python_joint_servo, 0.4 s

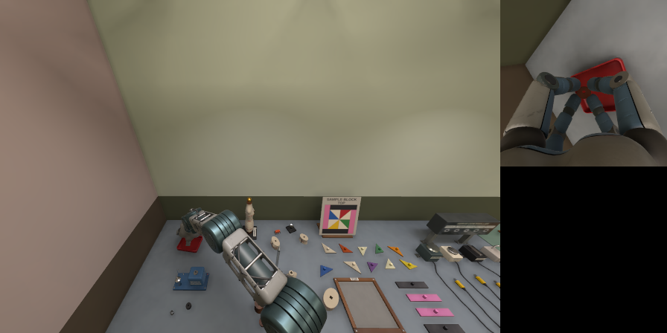R joints -36 -16 69 60 2 21 -145, 587 593 67, 33 38 -87, -89 -20 -42, 21, tips 0 -20 157, 21 0 157, 0 20 157, -19 0 157. Torso joints 573. Base. Camera 30 175 868, 85 11 -51, 13 -99 0
arm.servo_j([-0.634, -0.281, 1.197, 1.055, 0.032, 0.370, -2.530])
arm.gripper.move(0.021)
arm.move_thumb(0.000, -0.020, 0.157)
arm.move_index(0.021, 0.000, 0.157)
arm.move_middle(0.000, 0.020, 0.157)
arm.move_ring(-0.019, 0.000, 0.157)
torso.move(0.573)
base.move(0.000, 0.000, 0.000)

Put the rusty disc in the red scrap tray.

arm.servo_j([-0.631, -0.278, 1.235, 1.043, 0.028, 0.344, -2.534])
arm.gripper.move(0.018)
arm.move_thumb(0.000, -0.019, 0.157)
arm.move_index(0.020, 0.000, 0.156)
arm.move_middle(0.000, 0.018, 0.156)
arm.move_ring(-0.018, 0.000, 0.157)
